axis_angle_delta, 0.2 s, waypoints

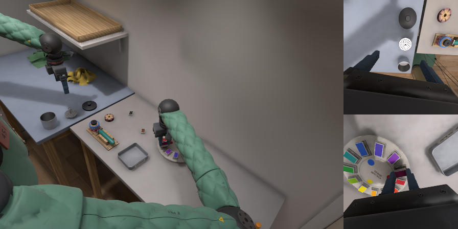R 675 24 49, 0 0 -100, -94 35 0, 29. L 398 502 184, 0 0 -100, 0 -100 0, 110. Camera 209 -487 853, 51 54 -67, 78 -61 10

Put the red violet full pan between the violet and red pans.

right position: -0.1 0.2 -0.4; gripper: 1.9
